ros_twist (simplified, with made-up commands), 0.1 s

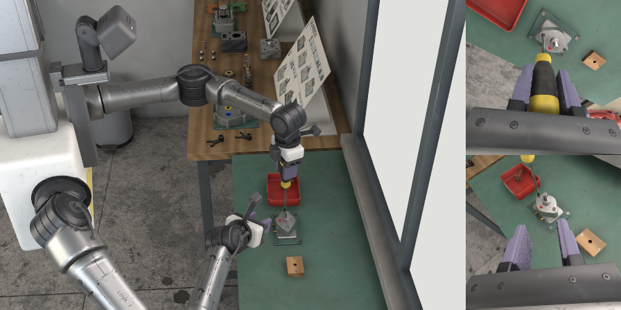R 509 -135 158, 64 64 -43, 71 -71 1, 36. L 621 1 205, -1 1 -100, 21 -98 -1, 29. Base. Camera 249 -1225 1280, 14 77 -62, 98 -21 -4

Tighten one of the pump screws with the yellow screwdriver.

right_twist: {linear: {x: 0.000, y: 0.000, z: 0.000}, angular: {x: 0.00, y: 0.00, z: 0.00}}
right_gripper: {position: 0.036}
left_twist: {linear: {x: 0.002, y: -0.005, z: 0.000}, angular: {x: 0.05, y: 0.00, z: -1.55}}
left_gripper: {position: 0.000}
cmd_vel: {linear: {x: 0.000, y: 0.000}, angular: {z: 0.00}}
